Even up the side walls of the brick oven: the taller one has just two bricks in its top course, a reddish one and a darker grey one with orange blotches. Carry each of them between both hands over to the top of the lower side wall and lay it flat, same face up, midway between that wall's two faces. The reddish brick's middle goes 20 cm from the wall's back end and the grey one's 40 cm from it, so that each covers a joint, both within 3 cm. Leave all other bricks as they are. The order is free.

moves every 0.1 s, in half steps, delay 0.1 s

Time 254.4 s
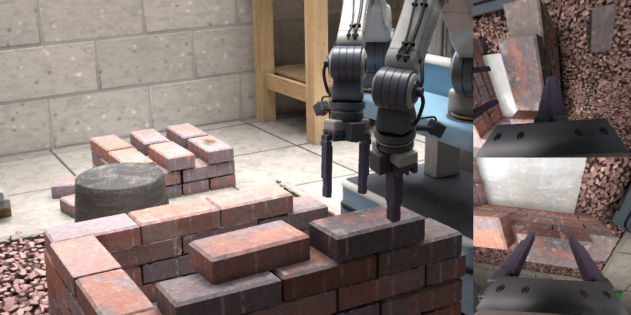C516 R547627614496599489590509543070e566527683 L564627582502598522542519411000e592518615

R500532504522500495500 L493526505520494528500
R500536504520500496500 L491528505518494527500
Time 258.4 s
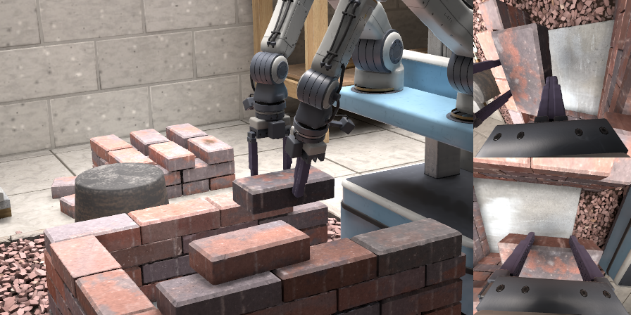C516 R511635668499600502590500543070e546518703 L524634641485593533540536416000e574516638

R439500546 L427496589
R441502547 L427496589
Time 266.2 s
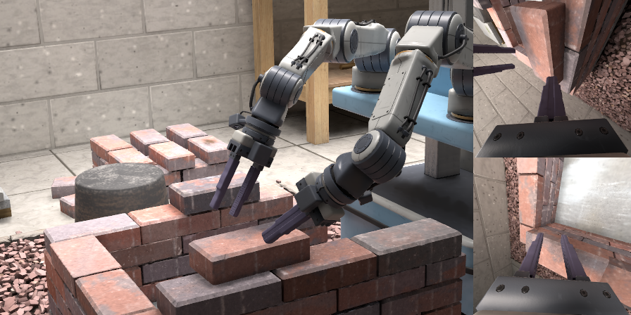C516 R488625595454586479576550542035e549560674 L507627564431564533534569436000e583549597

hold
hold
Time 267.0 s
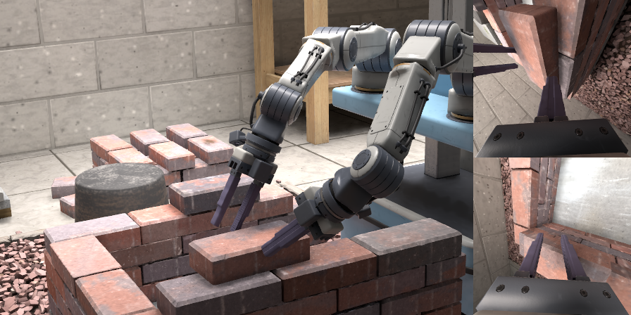C516 R488635595455586478576550542035e548564673 L506634565431564534534569436000e582553596

R511526478 L489522517502500501500
R511512478498500499500 L489512517
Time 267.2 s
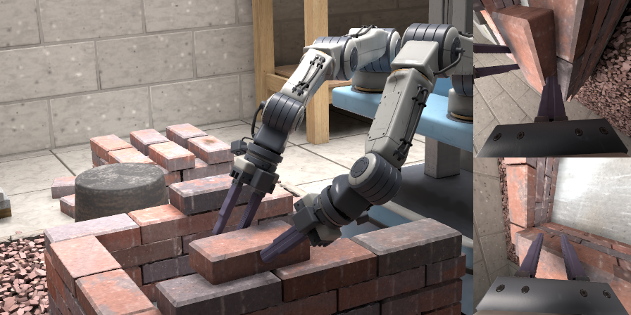C516 R489638593455586478576550542035e548569672 L505637566431564533534569436000e582555596

R511498478496498498500 L490502520504502502500
R511490477495498497500 L489494522504504502500
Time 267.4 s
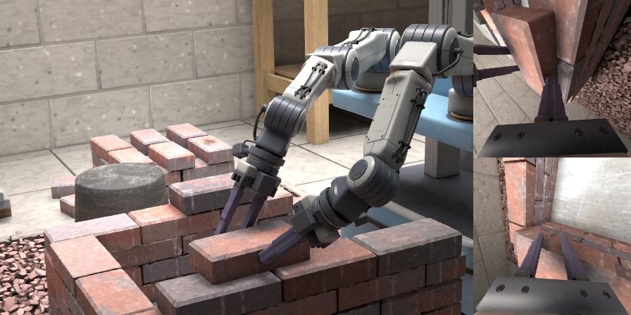C516 R489639592455587478576550542035e549574672 L505637567431564533534570437000e581555596

R513478478494498499500 L487486522
R513466478 L486474524
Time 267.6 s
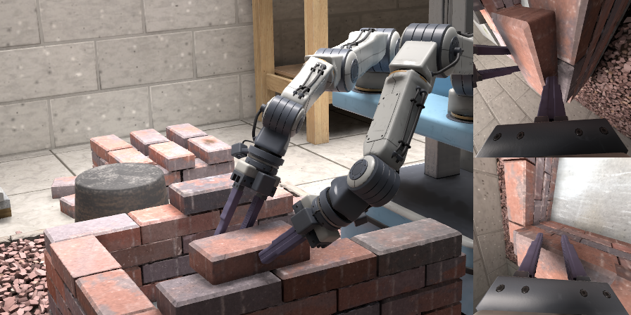C516 R489639592456587478576549543036e549575672 L505637567431564533534569436000e581555596

R513452478 L486460524
R513448478 L486454524
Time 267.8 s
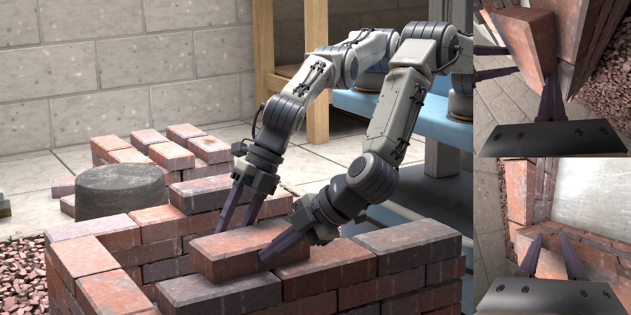C516 R489638592456587477575550543036e549574672 L505636567431565533534569436000e581554596

R513458478 L488464525
L488478525509506504500
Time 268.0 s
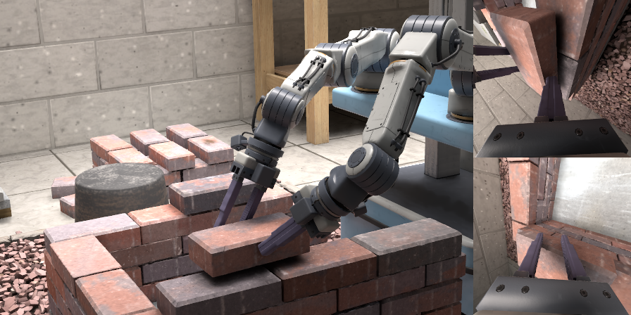C516 R489634592456587478575550543036e549573672 L505633567431565532535568436000e582551597

hold
hold
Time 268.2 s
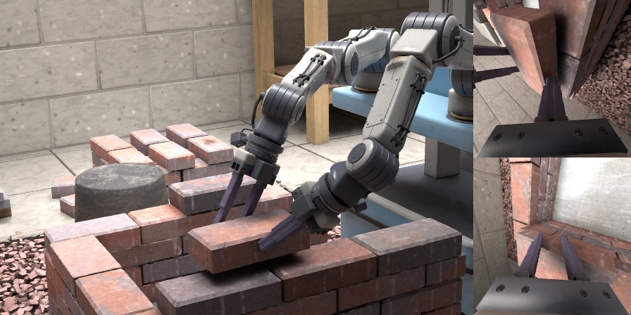C516 R489633592456587478575549543036e549572672 L505632567431565532535569436000e582550597

hold
hold
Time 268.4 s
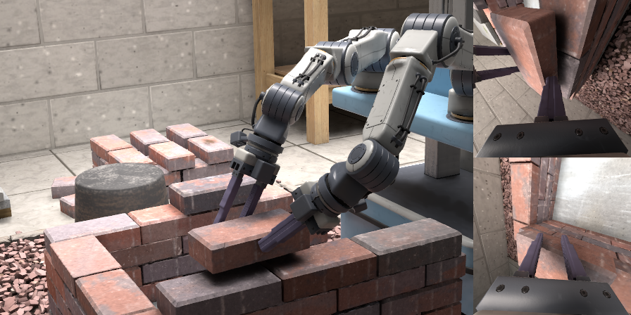C516 R489633592456587478575549543036e549572672 L505632567431565533535569436000e582550597

R503484488 L478488536
R496482500 L468488547
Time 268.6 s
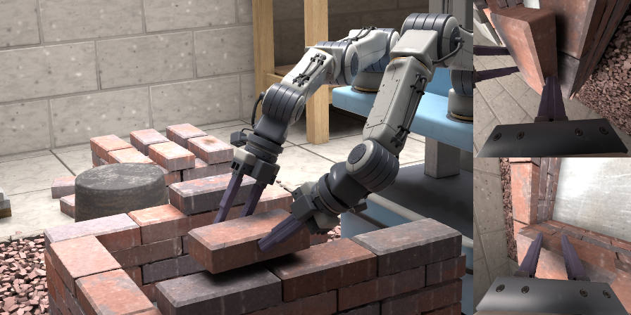C516 R489633592456587477575549543036e549572672 L505632567431565533535569436000e582550597

R481480515 L454484562
R472478526 L446484574
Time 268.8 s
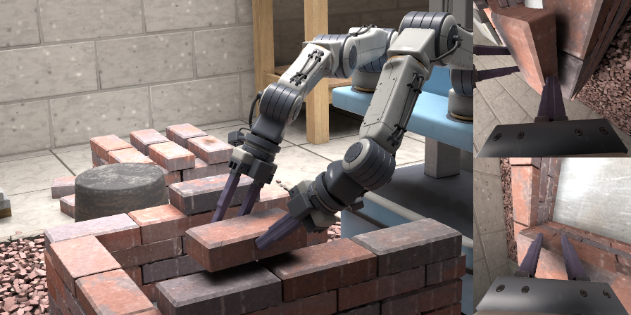C516 R488633594456587477575550543036e548568673 L503631569431565533535569436000e581550598

R463480535 L438484585
R457480541 L433484592506506505500
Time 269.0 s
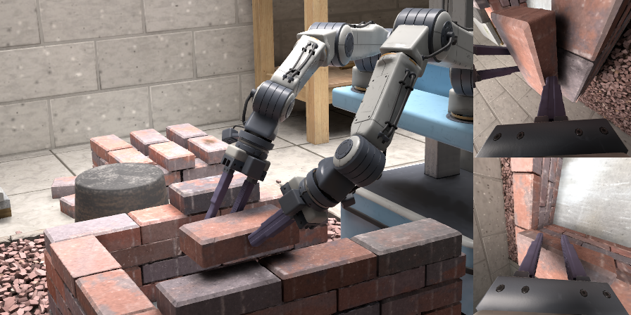C516 R485633597456587477575550543036e546562674 L501631572432565533535569436000e579548600

R456484545 L431488595
R455486547495502502500 L430490597
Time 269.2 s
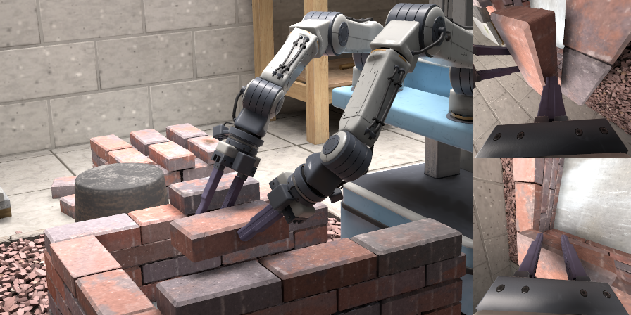C516 R481632602456587477575550543036e544556677 L496631578431565533535569436000e576546603

R454488549 L430490597
R455490547 L430490597506508505500
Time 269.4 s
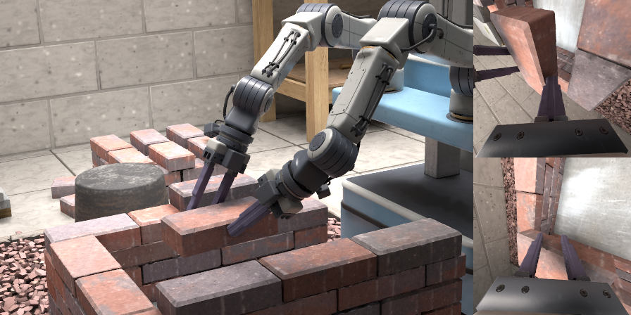C516 R475632610455587477575550543036e541552680 L490631585432565533535569436000e574545606

R455490547496502500500 L430490597
R453492546 L430492597
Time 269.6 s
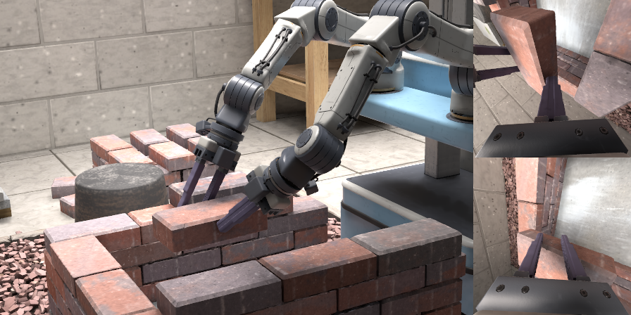C516 R470633616455586477575550542036e539549683 L486631591432565533534568436000e571544609

R452490548496504500500 L430492597
R452490548 L431490600
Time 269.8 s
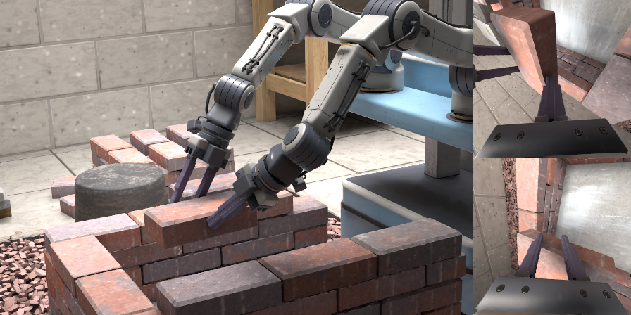C516 R465633622455587478576550542036e536547686 L481631597432565533534568436000e568544612

R452490548 L431490600506508505500
R452490548 L432490598
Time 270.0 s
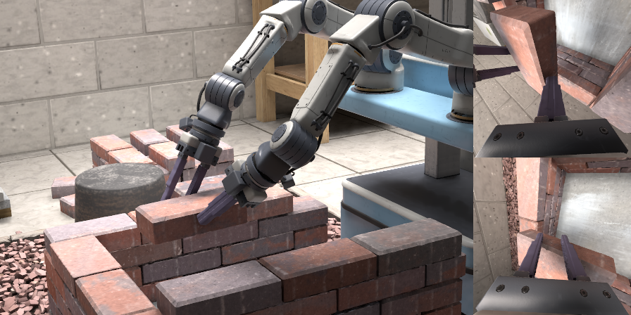C516 R461633628455587478576550541036e533545689 L476632603432565533534568435000e565544616

R450492547496502503500 L432492598
R450492547 L432492598
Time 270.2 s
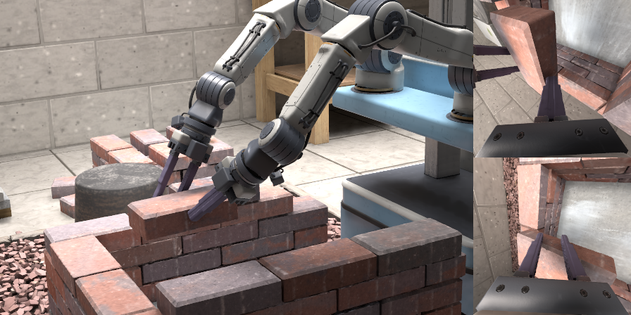C516 R456634634455587478576550541036e531544693 L471632609432566533534568435000e562545619

R451494550497504501500 L433490601509508504500
R451494550 L433490601
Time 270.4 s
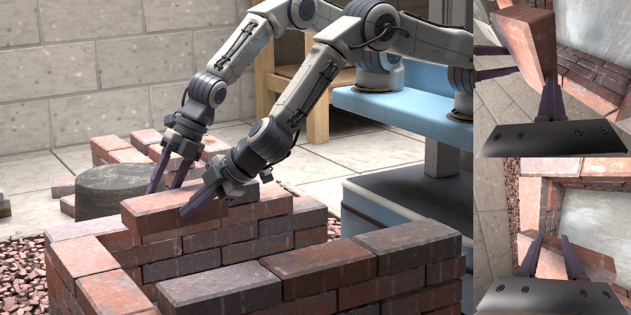C516 R451634640455587478576550541036e528544696 L466633615432566533534568435000e559546623

R453494550 L435490602
R455496551 L436492602
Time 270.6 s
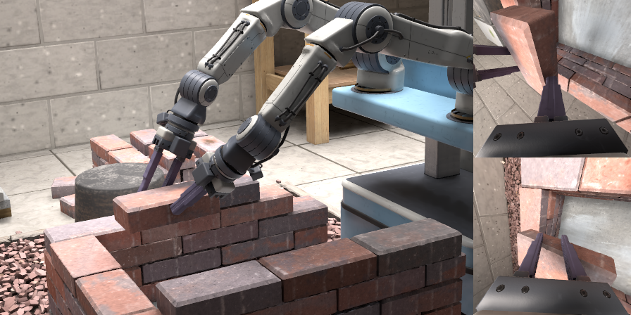C516 R448635645455587479577550541036e526544699 L463633620433566534534568435000e557547626

R457498552 L439492606
R457498552497504501500 L440492604
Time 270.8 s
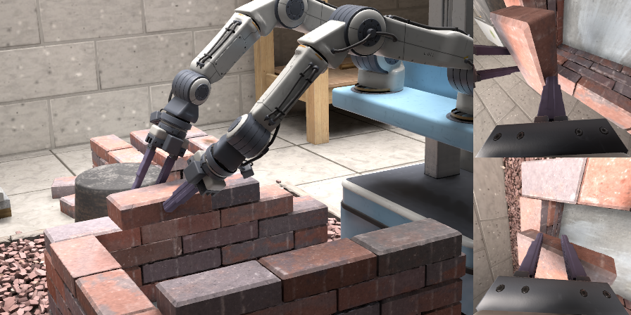C516 R442635653455587479577550540036e523544702 L457634628433566535534568435000e554549629

R458500553 L442494605506508505500
R460500554 L443492606
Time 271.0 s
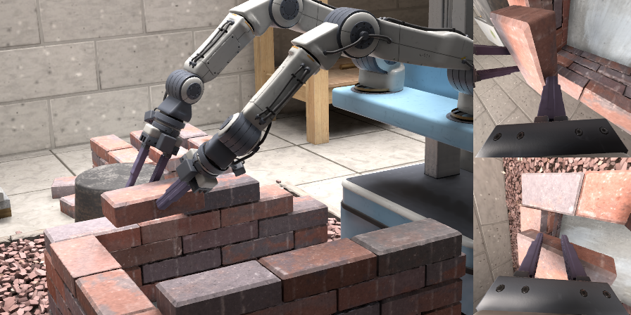C516 R438636659455587479577549540036e521544705 L453635634433566534534568435000e552550633

R463502553 L448494606
R465504552 L451496605
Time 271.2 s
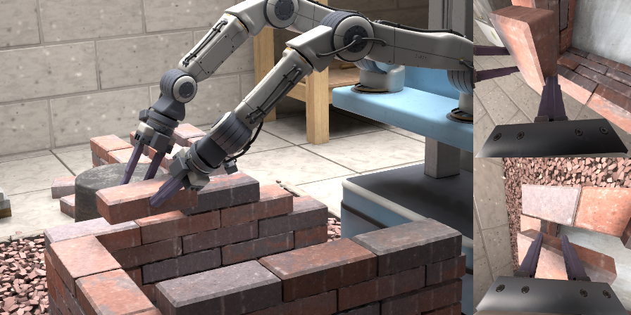C516 R435637666455587479577549540036e518544709 L449635641433566535533568435000e550553637

R466506550 L452496601
R467508549 L455498600
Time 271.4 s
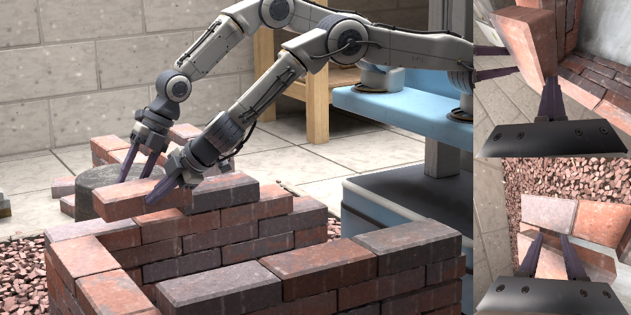C516 R431638672455587479577550540036e516545712 L446637647433566535533568435000e548555640

R471512546 L457500597
R473514542 L459504593
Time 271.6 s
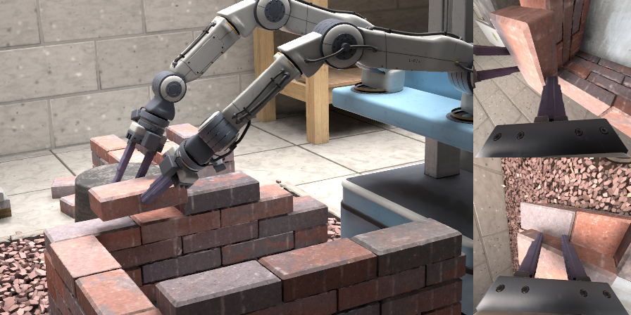C516 R428640678455587479577550540036e514546715 L443638653433566535533568435000e546557644

R477522538 L463510589
R479528530 L465516581
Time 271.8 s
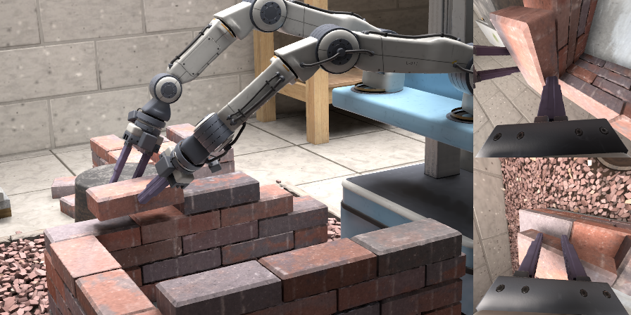C516 R426642683455587479577550540036e513547718 L441640658433566535533568435000e545560647

R486534515 L472522566
R493536501 L479524552
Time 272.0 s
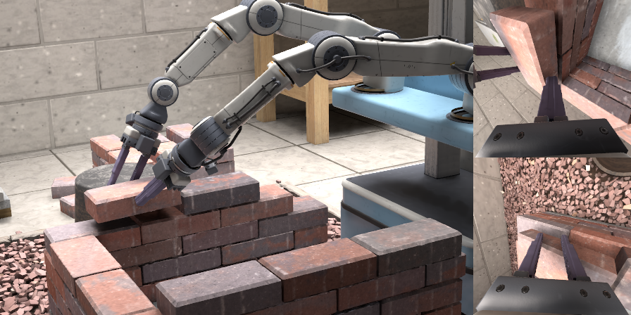C516 R424645688455587479577550540036e511549721 L439643662433566535533568435000e544564649

R498528490 L485518539
R502520483 L488510534
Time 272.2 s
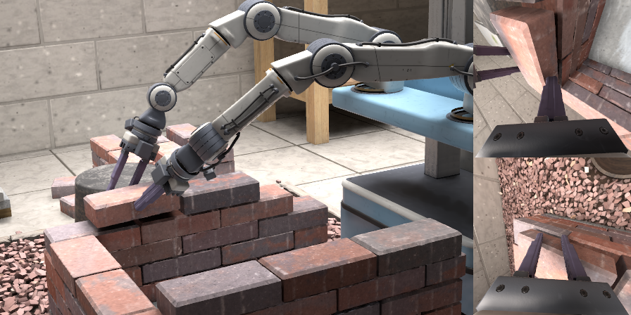C516 R423649689455587479577550540036e509552722 L438647664433566535533568435000e543568651

R503514481 L489504530
R504514482500504500500 L490504529
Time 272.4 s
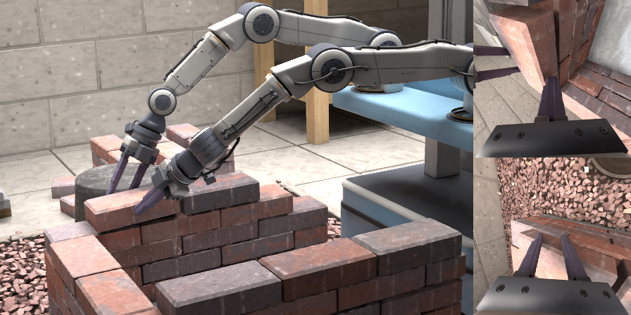C516 R423650689455586478577550540036e509554722 L438649664433566535533568435000e543570651

R503514488 L493506523505504504500
R499510493 L495506515
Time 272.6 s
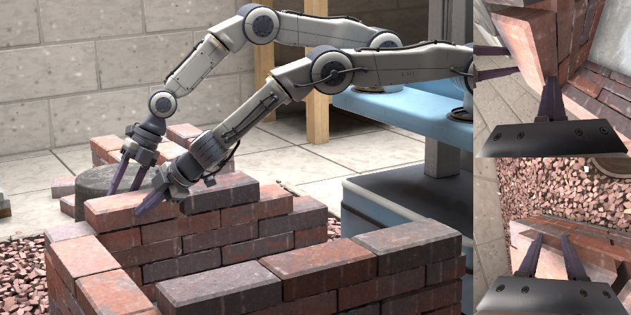C516 R423651689454586479576550540036e509555722 L438650664433565535532569435000e543571651

R494510504 L498506504504502502500
R488508514500504500500 L503506495502502501500
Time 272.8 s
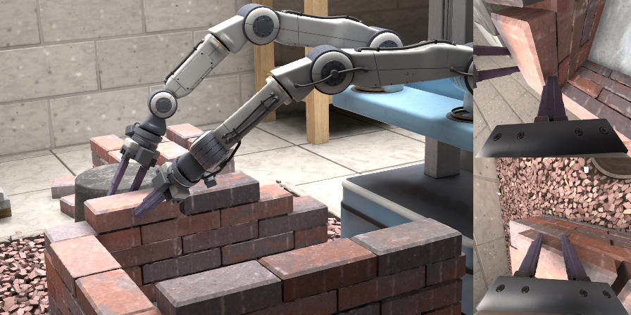C516 R423652690454586479577550540035e509555721 L438650664432564535532569435000e543571651

R491506518 L504506493
R494502513 L502504492
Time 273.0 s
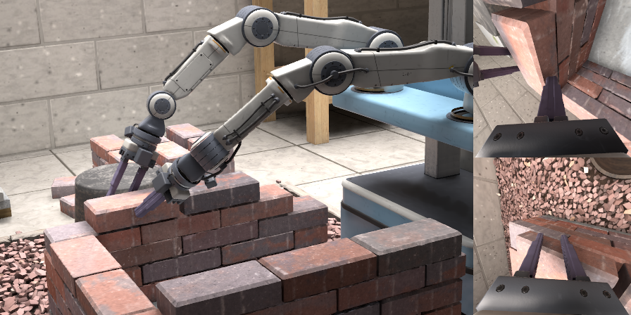C516 R422652691454586479577550539035e508556722 L438650664432564536531569435000e543572651

hold
hold
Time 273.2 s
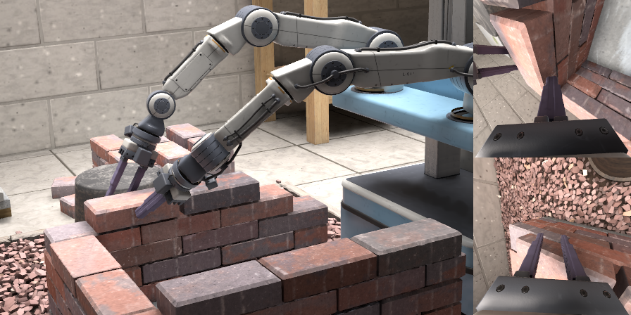C516 R421652692454586479577550539035e508556722 L438650664432564536531569435000e543571650

hold
hold
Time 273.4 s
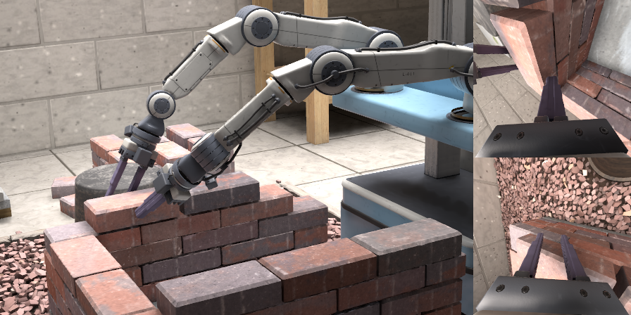C516 R421652692454586480577550539035e508556722 L438650663432564536531569435000e543571650

R500504500
hold
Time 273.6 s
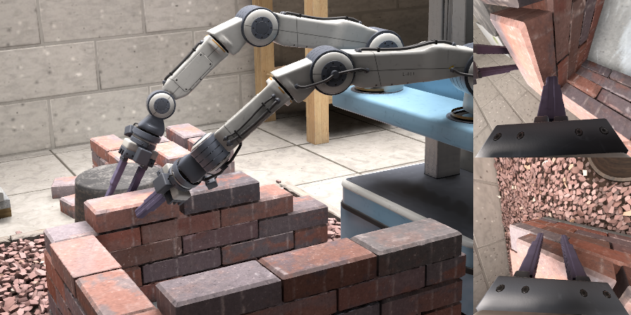C516 R421652692454586480577550539035e508556722 L438650663432564536531569435000e543571650

hold
hold
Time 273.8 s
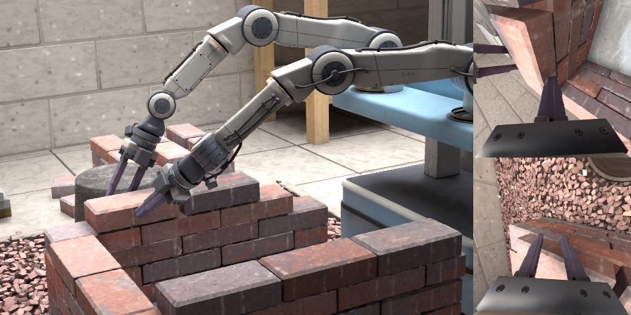C516 R421652692454586480577550539035e508556722 L438650663432564536531569435000e543571650

R496480503 L499482497
R497456505 L502456496
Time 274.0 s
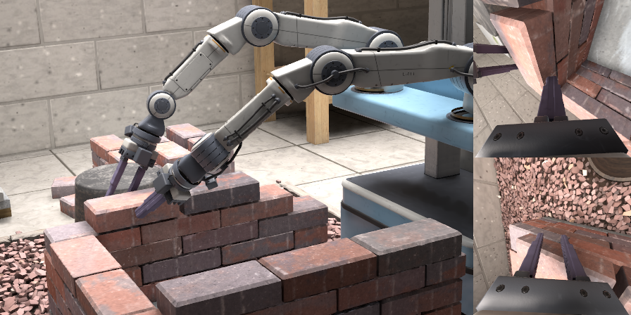C516 R421652692454586480577550539035e508556722 L438650663432564536531569435000e543571650

R501422512 L510422494
R511406519 L521404494
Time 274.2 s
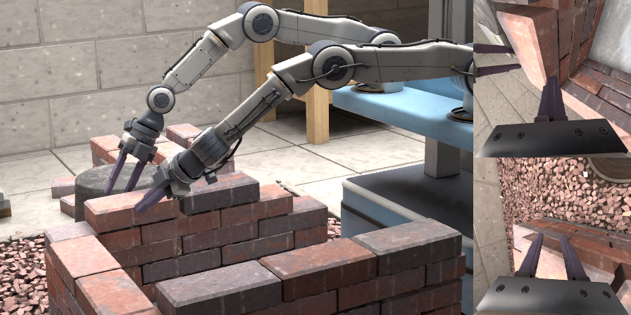C516 R421647692454586480577551539035e509554723 L439645663432564536531569435000e543569650

R529394532 L544396501
R547398545 L564398511
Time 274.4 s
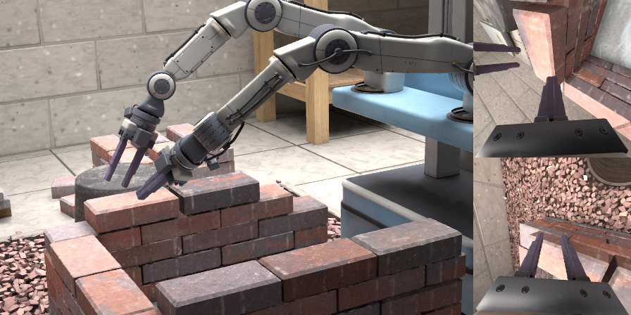C516 R422639694454586480577551539035e510548724 L441636662432564536531569435000e544560650

R563410553 L581410517
R567426555 L583424521
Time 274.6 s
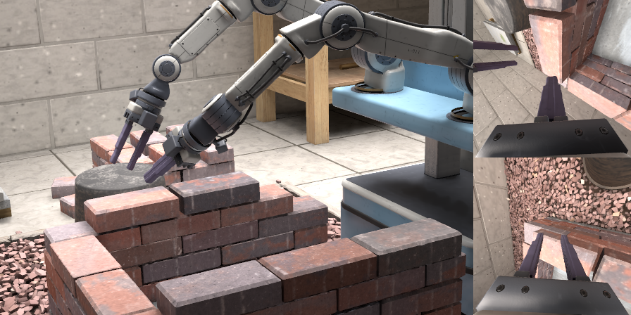C516 R427629698454586480577551539035e514538726 L446627663432564536531570435000e548549650

R561444548 L575444519
R549460537 L561460517
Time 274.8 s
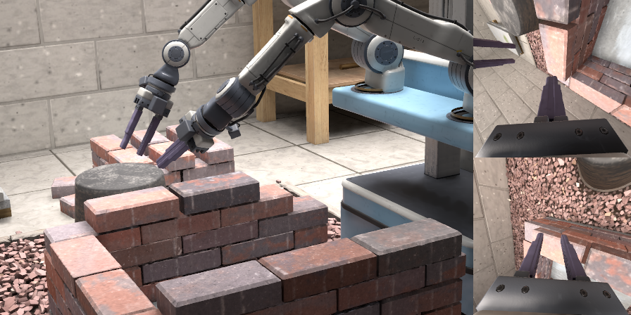C516 R433623703453586479577551539035e519529730 L454621665432564536531570435000e553538651

R530478521 L538480510
hold
